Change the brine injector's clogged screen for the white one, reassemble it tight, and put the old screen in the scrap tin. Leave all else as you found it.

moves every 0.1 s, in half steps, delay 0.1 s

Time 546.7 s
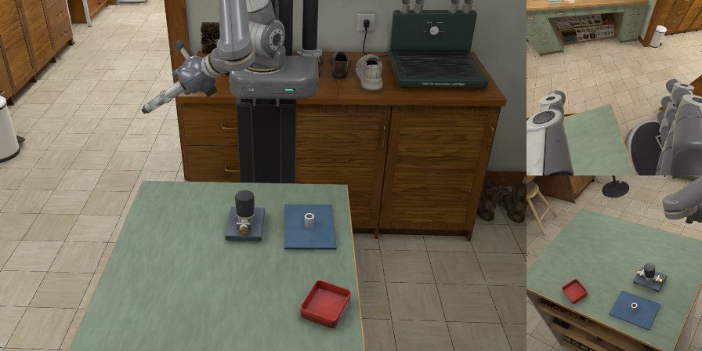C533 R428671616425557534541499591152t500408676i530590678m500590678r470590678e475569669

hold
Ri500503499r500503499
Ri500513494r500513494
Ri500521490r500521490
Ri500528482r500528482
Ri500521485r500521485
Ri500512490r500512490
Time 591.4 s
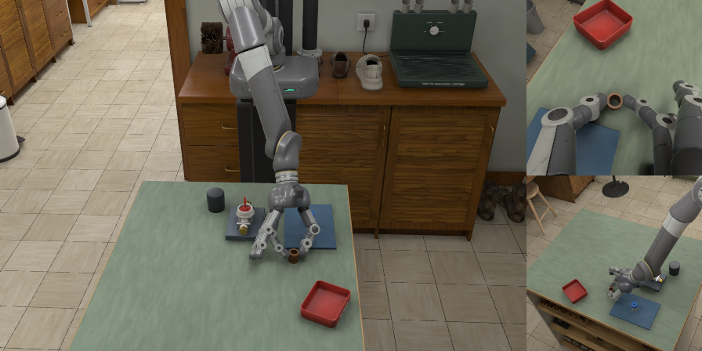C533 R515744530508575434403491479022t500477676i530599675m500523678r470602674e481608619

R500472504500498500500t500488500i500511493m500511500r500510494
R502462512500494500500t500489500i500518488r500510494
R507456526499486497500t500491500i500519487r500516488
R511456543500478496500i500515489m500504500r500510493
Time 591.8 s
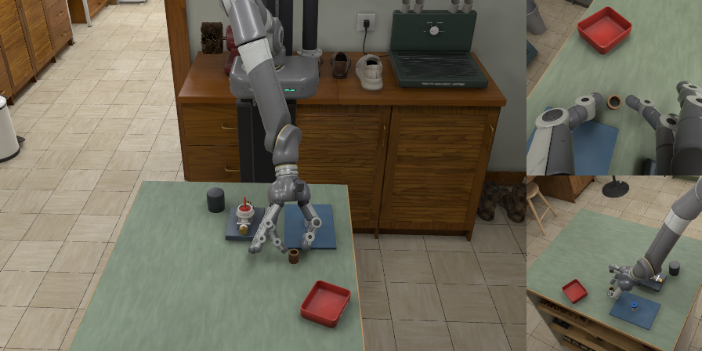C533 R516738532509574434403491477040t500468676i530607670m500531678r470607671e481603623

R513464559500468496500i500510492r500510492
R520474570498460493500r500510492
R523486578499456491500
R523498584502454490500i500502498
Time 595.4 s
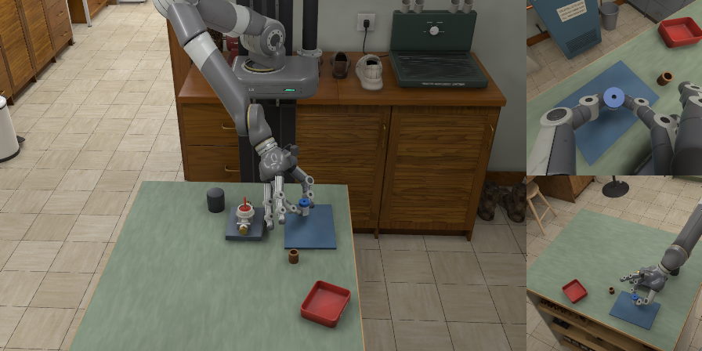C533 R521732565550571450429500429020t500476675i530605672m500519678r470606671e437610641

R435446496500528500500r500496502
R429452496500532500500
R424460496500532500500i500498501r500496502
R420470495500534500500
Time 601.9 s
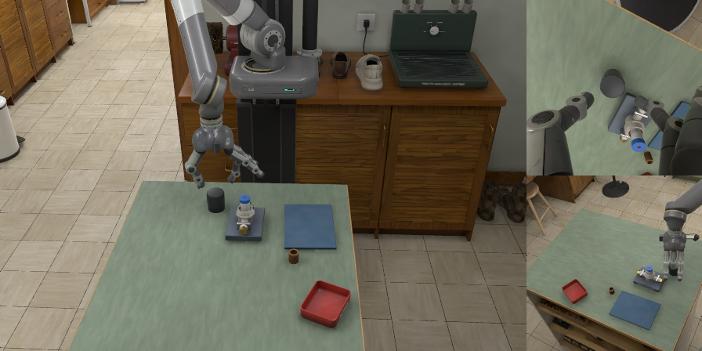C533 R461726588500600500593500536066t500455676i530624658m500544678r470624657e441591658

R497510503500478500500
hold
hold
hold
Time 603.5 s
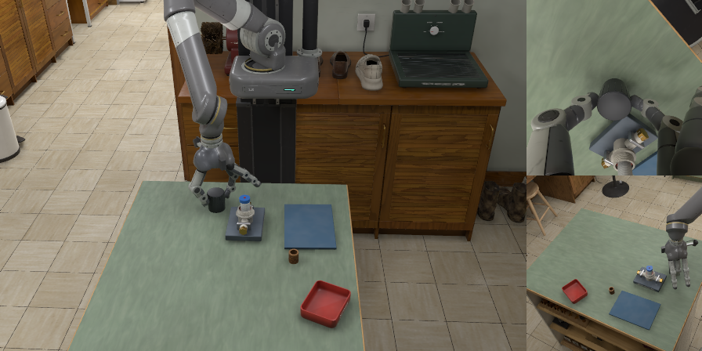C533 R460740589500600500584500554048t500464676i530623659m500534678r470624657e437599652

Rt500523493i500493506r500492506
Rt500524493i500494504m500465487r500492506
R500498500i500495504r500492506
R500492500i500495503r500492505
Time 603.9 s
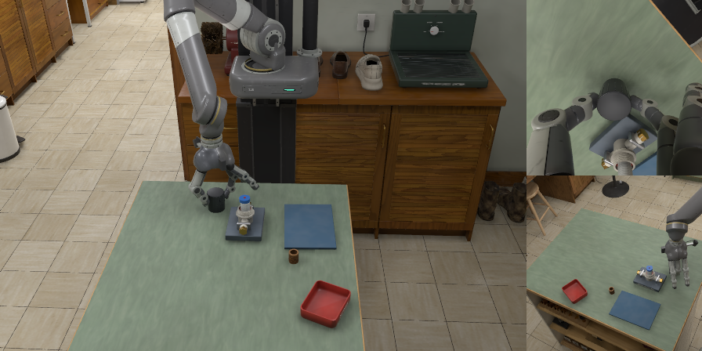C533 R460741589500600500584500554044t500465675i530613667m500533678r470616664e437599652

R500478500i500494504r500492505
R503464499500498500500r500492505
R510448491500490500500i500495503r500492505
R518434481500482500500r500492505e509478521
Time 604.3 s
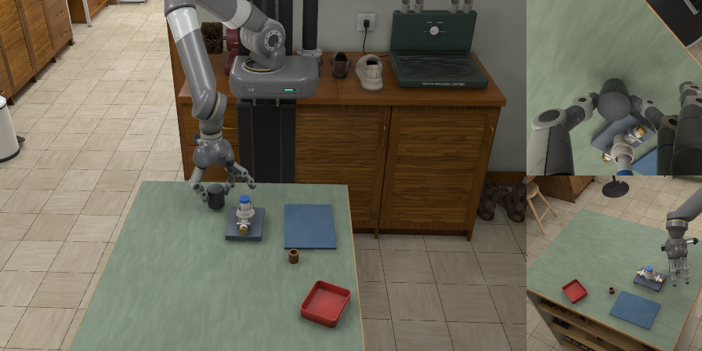C533 R461736589500600500584500554044t500465675i530606671m500533678r470606670e438596654

R530424467500470500500r500491504
R543424457502458501500i500498501r500493503
R554432444502446501500
R563446437501440498500
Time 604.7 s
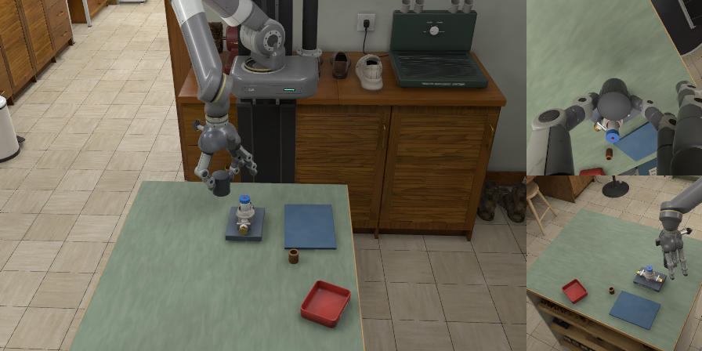C533 R467720582499600499570501572044t500465675i530603673m500533678r470596675e442591657

R561464438501442498500i500498501
R552480445500448500500
R537494461500462500500
R522502476500478500500
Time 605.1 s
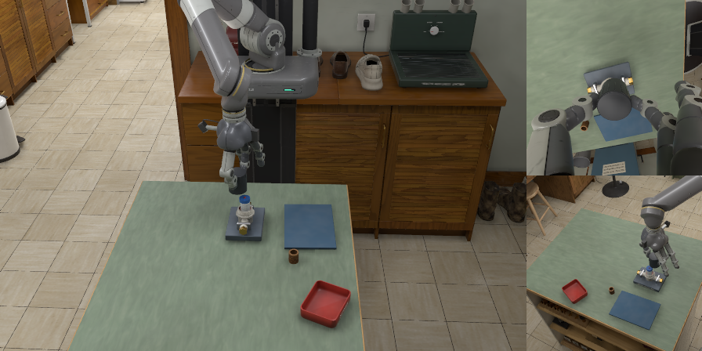C533 R480711569500600500532500595044t500465675i530601674m500533678r470595676e445594648

R510504491498490499500
Ri500498501
hold
hold
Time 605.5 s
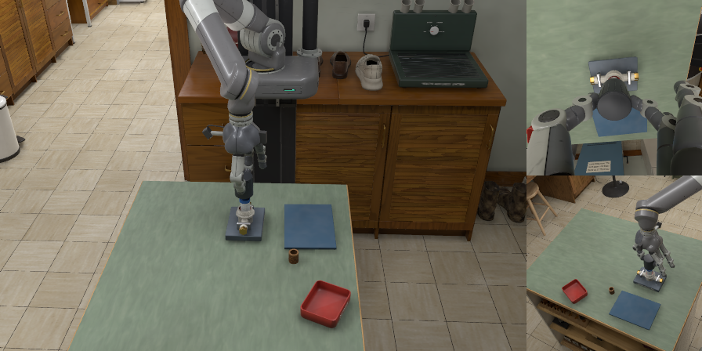C533 R483712566500600500522500598044t500465675i530600674m500533678r470595676e446596645

R500504500
R501510498
R501520498
R501530498e493520484
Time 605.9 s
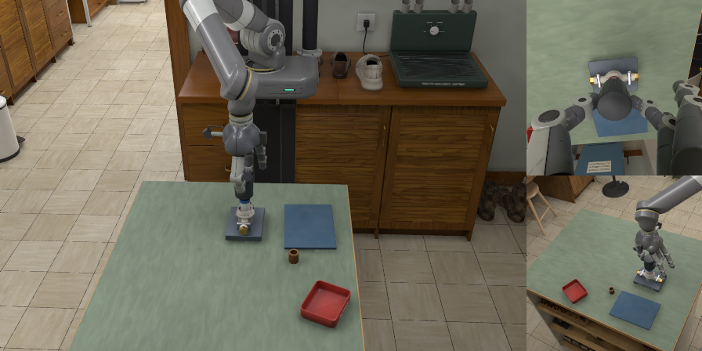C533 R483713566500600500522500598044t500465675i530599675m500533678r470595676e446597645

R502538501e494522483
R500540500499500502500e496520483
R500534500
R502526501500500500500
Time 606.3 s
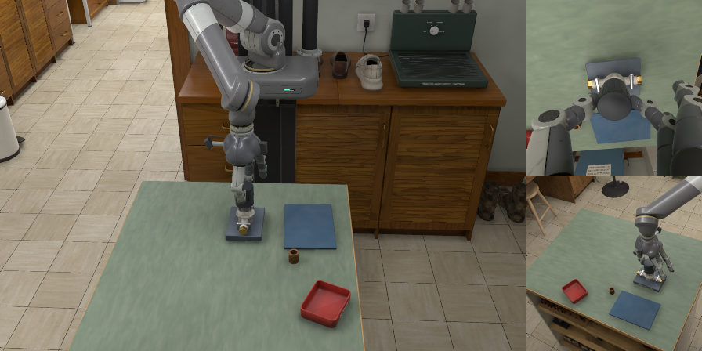C533 R483721566500600500522500598044t500465675i530599675m500533678r470595676e445601642

R499520502
R500514500
R500510500
R500506500
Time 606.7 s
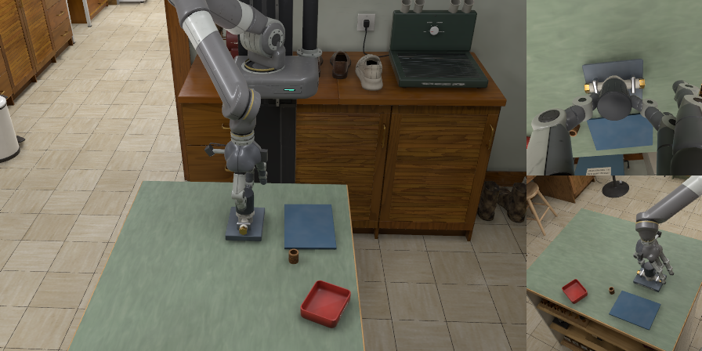C533 R483726566500600500522500598044t500465675i530599675m500533678r470595676e445604640

hold
hold
R500502500500518500500
R500502500500542500500
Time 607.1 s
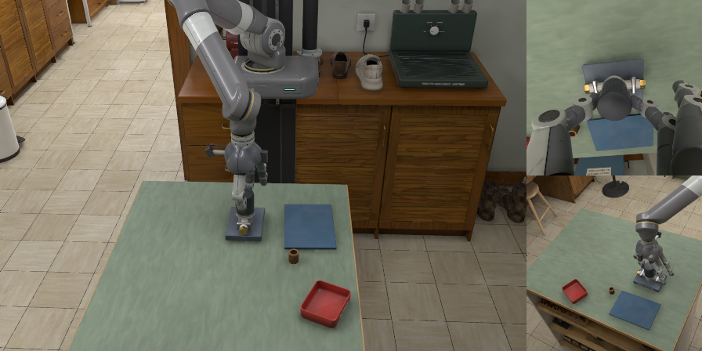C533 R483726566500600500522500598044t500466675i530599675m500533678r470595676e445604639

R500504500500574500500e552464494
R499504502500600500500e596440490
R500502500500608500500e589450492
R498502499500610500500
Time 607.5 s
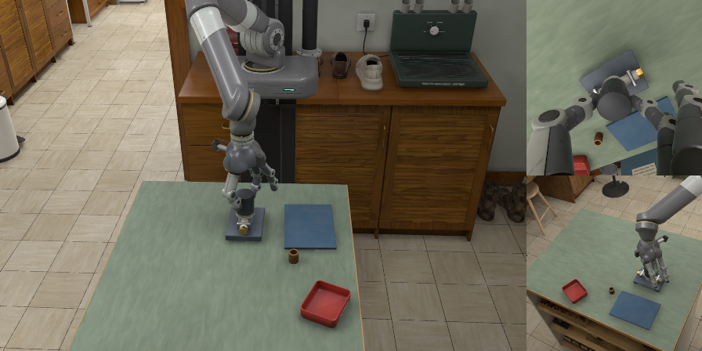C533 R483726566500600500568500573044t500465675i530599675m500533678r470595676e455596638

R497502501500608500500
R499502502500608500500
R499502502500608500500
R499502502500606500500
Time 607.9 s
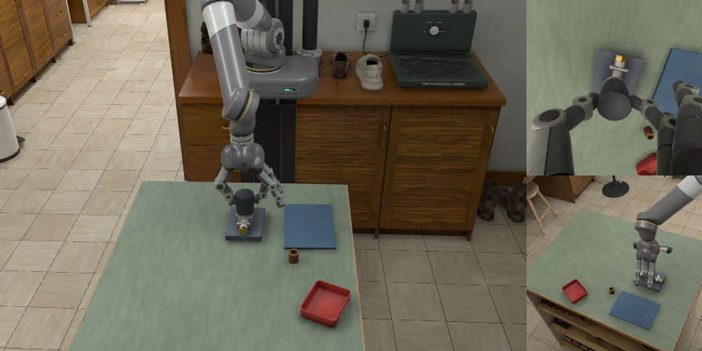C533 R483726565500600500600500499044t500466675i530599675m500533678r470595676e466592638

R499502502500608500500
R499502502500610500500
R501502503500610500500
R501502503500612500500
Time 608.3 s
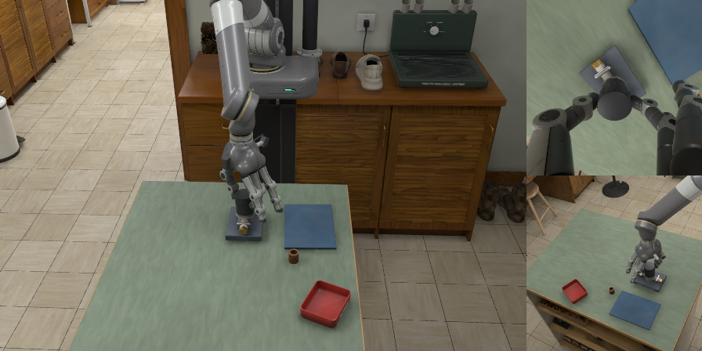C533 R482726566500600500574500432044t500466675i530599675m500533678r470595676e474589637

R501502503500612500500
R501502503500610500500
R501502503500610500500
R502502501500612500500
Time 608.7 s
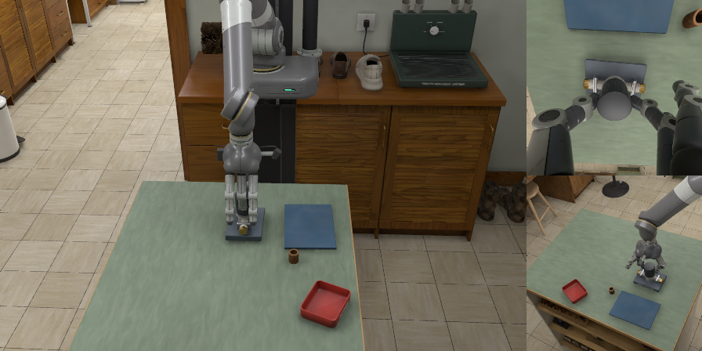C533 R482726566500600500496500400044t500466675i530599675m500533678r470595676e482588636

R502502501499612502500e534498496
R502502501499610502500
R502502501500610500500
R502502501500612500500
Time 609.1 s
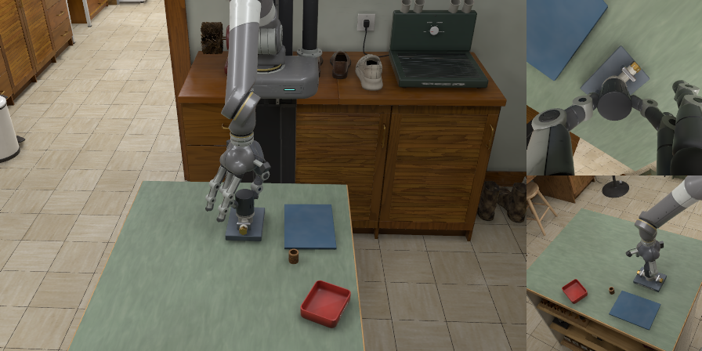C533 R483726566500600500416500446044t500466675i530599675m500533678r470595676e490587635

R502502501500610500500
R502502501499610502500
R503502499499612502500
R501502498500612500500
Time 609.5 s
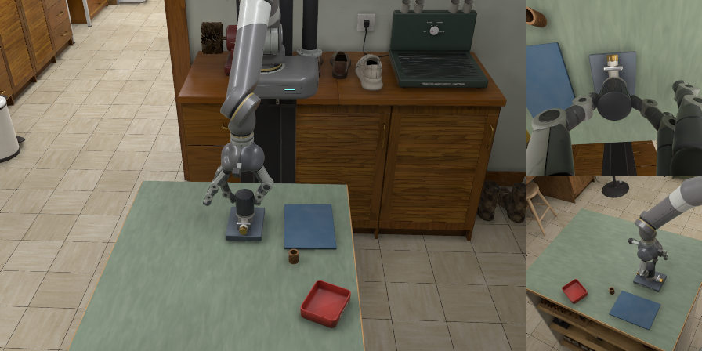C533 R483727566500600500402500519044t500466675i530599675m500533678r470595676e500588634

R501502498500610500500
R501502498499610502500
R500502500499612502500
R500502500500610500500
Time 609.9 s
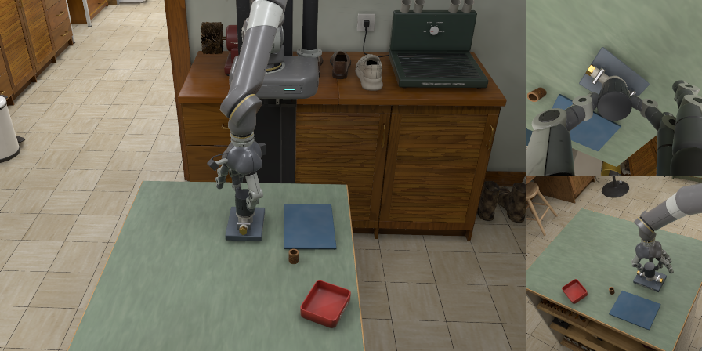C533 R483727566500600500460500592044t500466675i530599675m500533678r470595676e510590633

R500502500500592500500e534514496
R500502500500566500500
R500502500500536500500
R500502500500512500500
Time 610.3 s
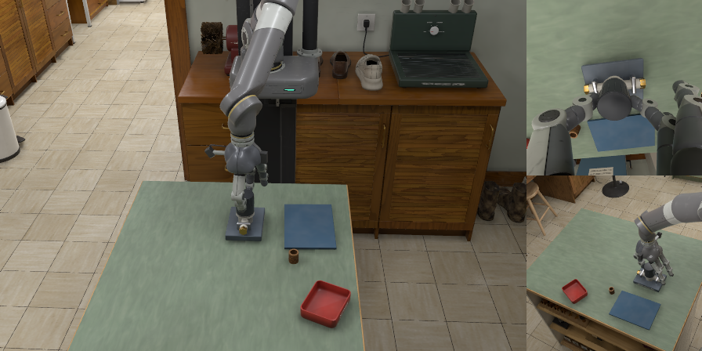C533 R483727566500600500529500596044t500465675i530599675m500533678r470595676e518593632

hold
hold
R499500502t500515496m500476493
Rt500504499m500494499
R497500501500496500500t500499500m500501500
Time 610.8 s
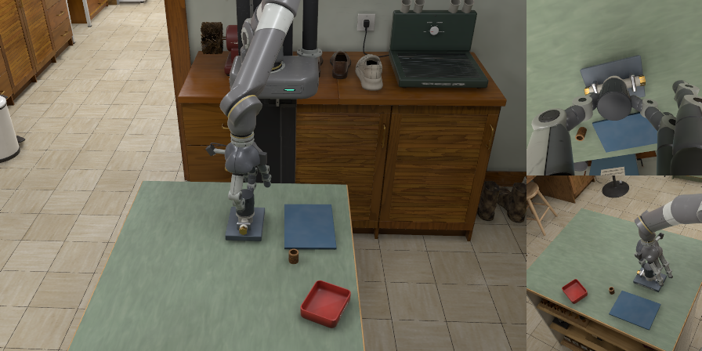C533 R483727566500600500534500594044t500465676i530599675m500533678r470595676e518594632

R497500501500488500500t500498500m500502500
R497500501500448500500t500497500m500503500
R499500502500406500500t500496500m500503500
R500500500500388500500m500503500
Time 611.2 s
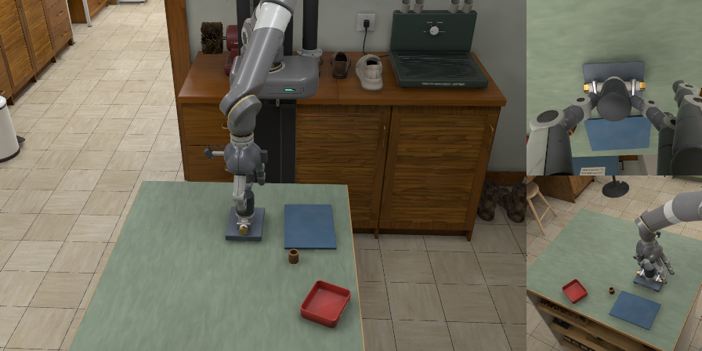C533 R483727566500600500517500599049t500463676i530599675m500535678r470595676e516593633

R500498500500386500500
R501498498500386500500i500511494r500512494
R500500500500386500500i500515491m500501500r500517491
R500500500500386500500t500499500i500518487r500517490
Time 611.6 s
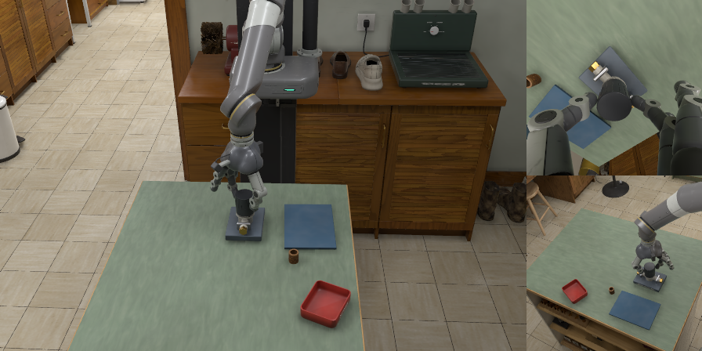C533 R483727566500600500427500568055t500460676i530605672m500538678r470600674e506589634

R500500500500386500500i500512491r500516489
R500498500500388500500r500514490e451494504
R500500500502388501500
R499500502503386499500i500505496r500506495
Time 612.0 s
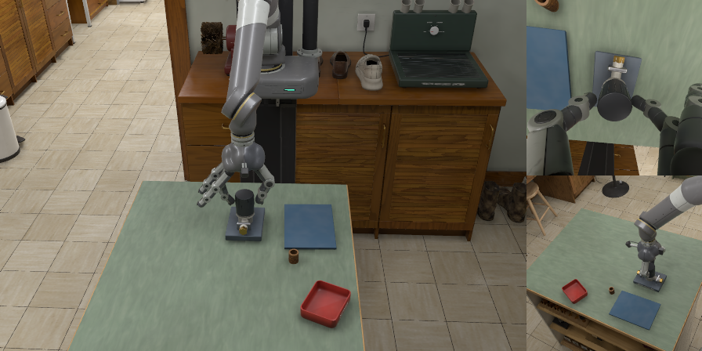C533 R483726566499600499401499487056t500459676i530618663m500538678r470621660e496587635

R500500500501386498500i500505495r500502498
R498500499500388500500
R499500502500388500500i500504496r500504497
R502500501503386499500
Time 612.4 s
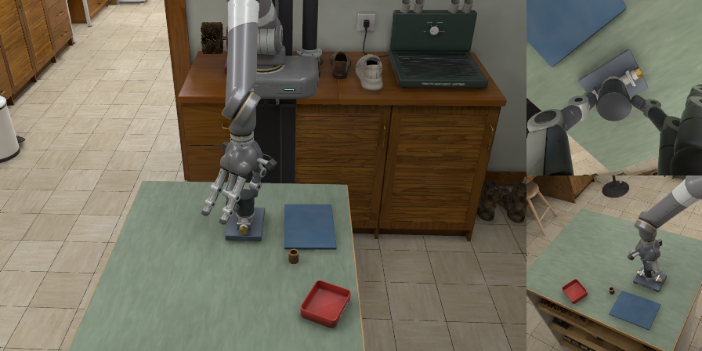C533 R483727566499600500448499415056t500459676i530620661m500538678r470622660e487587636

R500500500502388501500i500505496r500503497
R498500499500390500500r500501499
R500500500501392498500i500505496
R499500502502392501500i500502498
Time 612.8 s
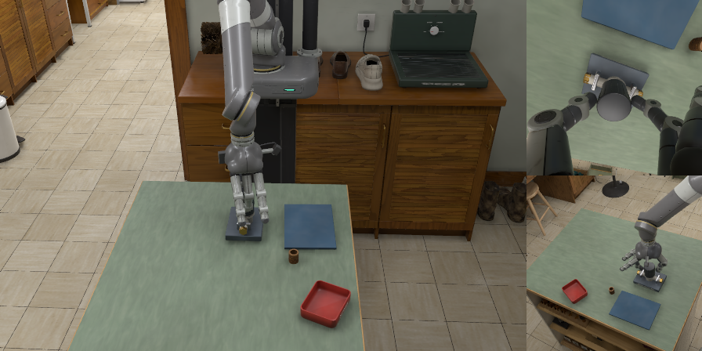C533 R483727566499600500521500402056t500459676i530623659m500538678r470625656e479588636

R500500500500392500500
R500500500500392500500i500501499
R500500500502392501500e458514503
R500500500502394501500i500503497
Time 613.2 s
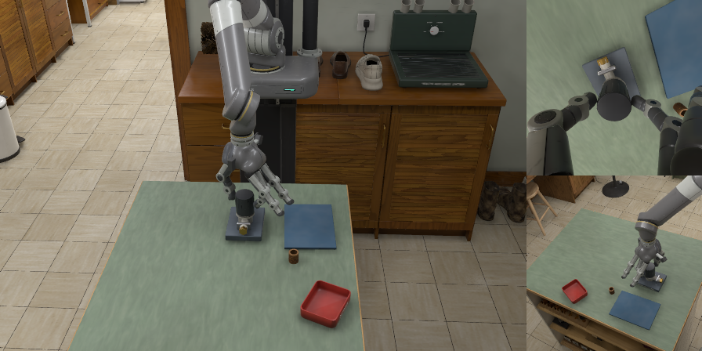C533 R483726566499600500592501461056t500459676i530623659m500538678r470625657e471590637

R498500499500396500500
R500500500501396498500
R500500500500396500500i500503497
R500502500500398500500
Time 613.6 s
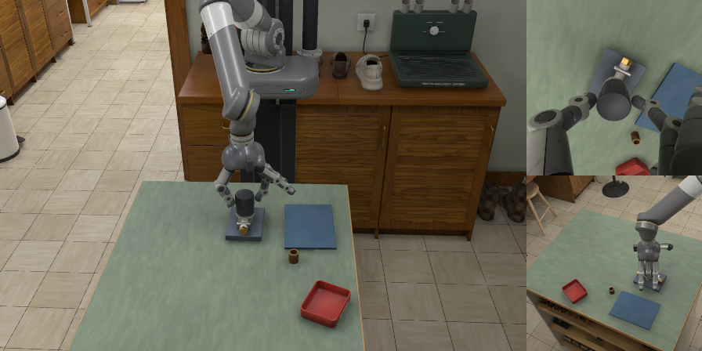C533 R483726566500600500591500540056t500459676i530622659m500538678r470625657e463593638

R502502501502398501500e438534504
R500500500502402501500e414552505
R496500499500422500500
R498500499500448500500
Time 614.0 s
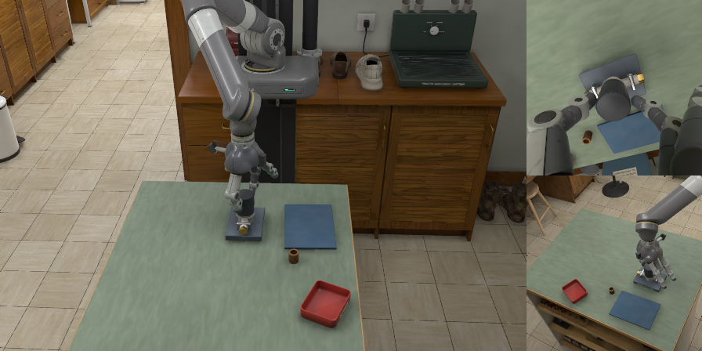C533 R483727566499600500538500592056t500459676i530622659m500539678r470625657e450600639

R504500500500474500500e489508500
hold
hold
hold
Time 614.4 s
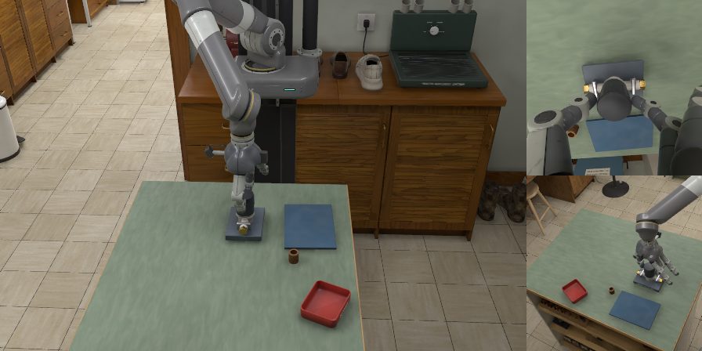C533 R483727566499600500521500598056t500459676i530622659m500539678r470625657e447602639

R502500501t500505500i500502498m500495500
R502500501500502500500
hold
R500500500500504500500t500505500i500503497m500495500
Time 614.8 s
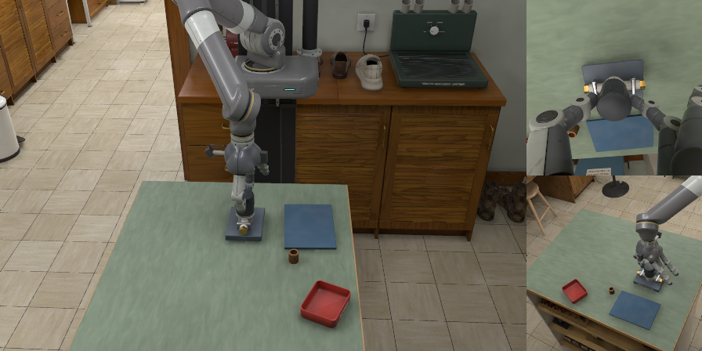C533 R483727566499600500522500597049t500462676i530621660m500535678r470625657e447602639

R500500500500510500500t500503500m500495499r500499501
R500500500501522498500t500511497i500500499m500481495r500494505
R501502503501554498500t500520494i500497503m500469489r500493506e545470496
R499500502500586500500t500523493i500494505m500466487r500493506e582448494
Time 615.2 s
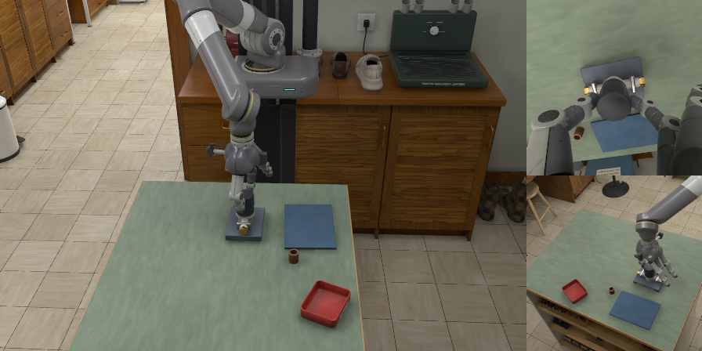C533 R483727566500600500536500593045t500464676i530619662m500532678r470622659e447602639

R500498500499600502500t500524493i500493505m500466487r500492506
R500498500500604500500i500493505r500492506
R500498500500604500500i500494504r500492506
R500498500500606500500i500494504r500492505
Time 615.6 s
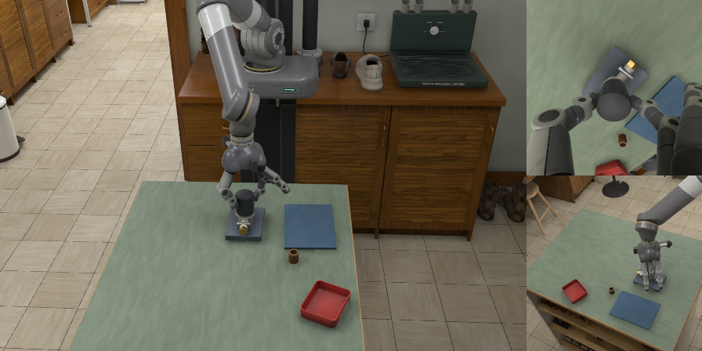C533 R483727566500600500591500542044t500465675i530611668m500532677r470613666e460594638

R501498503500608500500i500494504r500492505
R501498503500608500500i500494504r500492505
R501498503500608500500r500492504
R501498503500606500500
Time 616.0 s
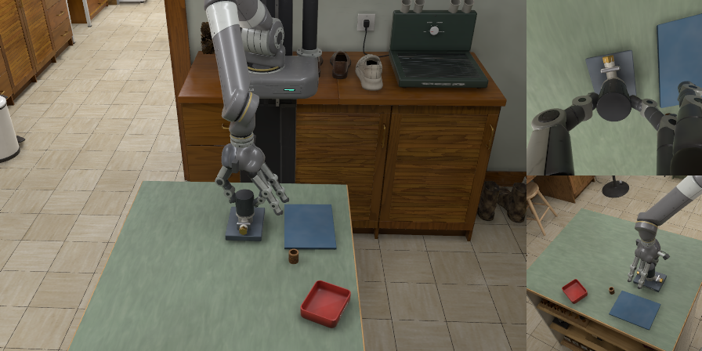C533 R483727566500600500592500460044t500465675i530605672m500532677r470604672e468591637

R501498503500608500500
R501498503500610500500i500500499r500495502
R501498503500612500500
R502498501500612500500i500499500r500496502
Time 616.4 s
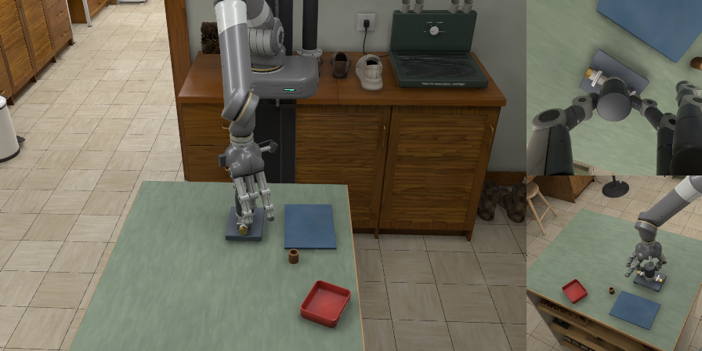C533 R483727566500600500531500405044t500465675i530603673m500532677r470597675e476589636

R502498501500612500500i500495502
R504498501500612500500i500494503
R504498501500614500500
R502498501500614500500i500495502
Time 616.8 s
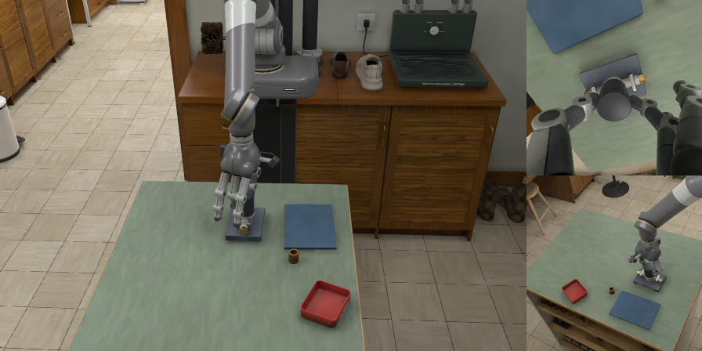C533 R483727566500600500457500410044t500465675i530600674m500532677r470595676e485588635

R502498501500612500500
R502498501500612500500
R502498501500612500500
R502498501500612500500
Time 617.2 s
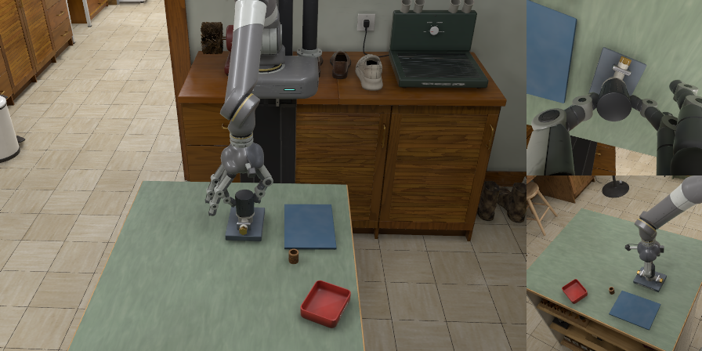C533 R483727566500600500401500487044t500465675i530595676m500532677r470594676e494588635

R502498501500612500500e537506498
R503498499500612500500
R502498501500612500500
R502498501500612500500
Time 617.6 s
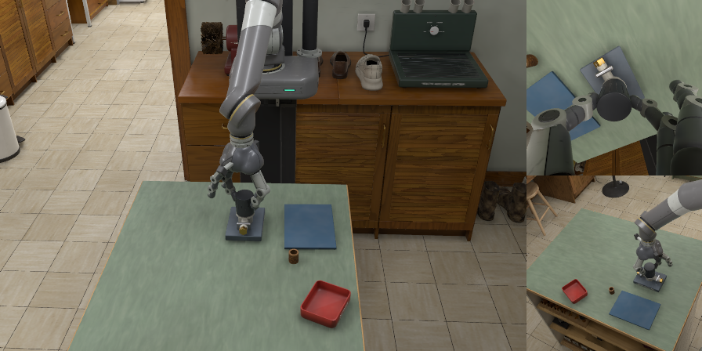C533 R483727566500600500426500567044t500465675i530595676m500532677r470594676e503589634

R500498500500614500500
R500498500500614500500
R500498500499602502500
R500498500499576502500e531510497
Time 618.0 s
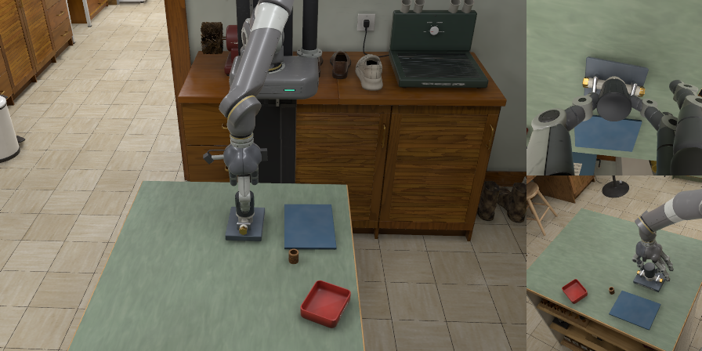C533 R483727566500600500504500600044t500465675i530595676m500532677r470594676e514592633

R500498500500548500500
R500498500500522500500
hold
hold
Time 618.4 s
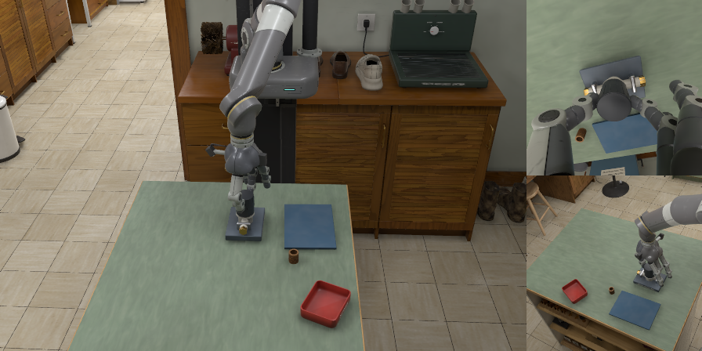C533 R483727566500600500535500594044t500465675i530595676m500532677r470594676e519594632

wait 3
R500496500
hold
hold
Rt500514496m500479494
R500496500500498500500t500502499m500496499
Rt500499500m500501500
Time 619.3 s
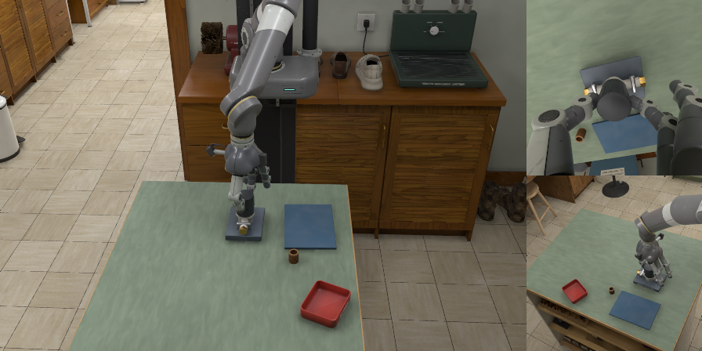C533 R483727566500600500534500594044t500465675i530595676m500532678r470594676e519594632

R499496502500490500500t500498500m500502500
R499498502500448500500t500497500m500503500
R499500502500406500500t500496500m500503500
R500500500500390500500t500496500
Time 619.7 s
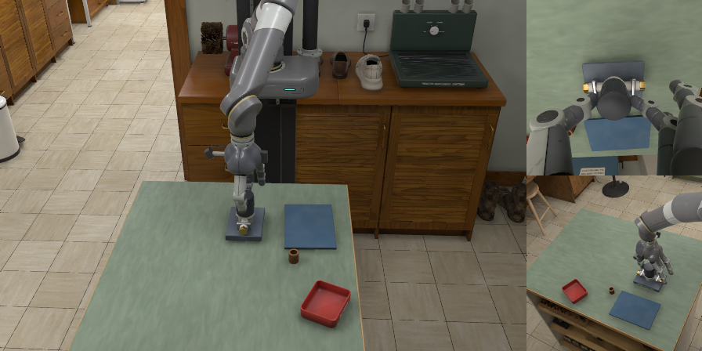C533 R483727566500600500517500599049t500462676i530595676m500535678r470594676e517593632

R500500500500386500500t500498500i500506497m500502500r500506497
R500498500500386500500i500517491m500502500r500516491
R499500502501386498500t500499500i500520489r500520488
R500500500501386498500i500519488r500516490
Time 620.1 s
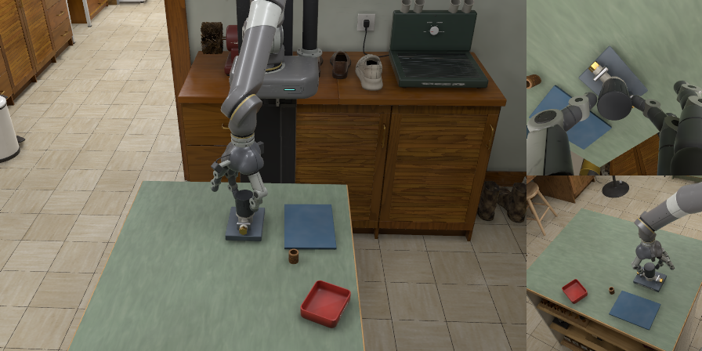C533 R483727566499600500427500569055t500460675i530604671m500538678r470603672e507589634

R500500500500386500500i500515489r500514490
R500498500500386500500i500510492r500510493e450494506
R500498500500386500500i500507494r500508494
R498500499501388498500r500505496
